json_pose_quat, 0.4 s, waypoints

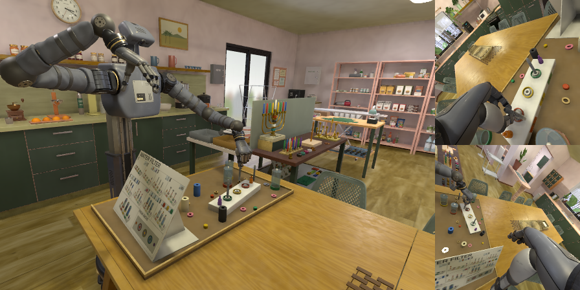R 446 -296 1325, 0 -1 -100, 87 50 0, 96, tips 15 -12 123, 21 106 124, 4 106 125, -13 107 122, -28 104 102. L 615 209 922, 0 1 -100, -79 61 0, 0, tips 15 -36 124, 16 -57 125, 7 -44 65, -9 -41 57, -21 -40 52. Base. Camera 1123 -863 1361, -50 82 -27, 85 53 3
{"right": {"position": [0.446, -0.296, 1.325], "rotation": [0.001, 0.500, 0.866, -0.003], "gripper": 0.096, "thumb": [0.015, -0.012, 0.123], "index": [0.021, 0.106, 0.124], "middle": [0.004, 0.106, 0.125], "ring": [-0.013, 0.107, 0.122], "little": [-0.028, 0.104, 0.102]}, "left": {"position": [0.615, 0.209, 0.922], "rotation": [0.002, -0.441, 0.898, 0.003], "gripper": 0.000, "thumb": [0.015, -0.036, 0.124], "index": [0.016, -0.057, 0.125], "middle": [0.007, -0.044, 0.065], "ring": [-0.009, -0.041, 0.057], "little": [-0.021, -0.040, 0.052]}, "base": [0.000, 0.000, 0.000]}

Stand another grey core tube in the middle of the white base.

{"right": {"position": [0.447, -0.297, 1.324]}, "left": {"position": [0.642, 0.132, 0.929], "rotation": [-0.001, -0.441, 0.897, -0.001], "thumb": [0.016, -0.047, 0.120], "index": [0.018, -0.046, 0.121], "middle": [0.007, -0.044, 0.064], "ring": [-0.010, -0.041, 0.057], "little": [-0.021, -0.041, 0.051]}}
